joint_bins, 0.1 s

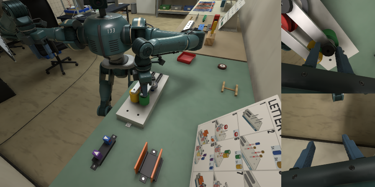R joints 117 68 -77 127 -57 112 -114, 289 -265 242, 0 1 -100, -1 100 1, 62. L joints 100 60 -87 113 -81 99 160, 409 263 132, 0 0 -100, 96 28 0, 34. Torso joints 285. Base. Camera 844 310 542, -71 -10 -70, -10 99 -5

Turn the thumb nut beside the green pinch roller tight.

128 128 128 128 128 128 128 143 128 128 128 128 128 128 129 80 128 128 128 128
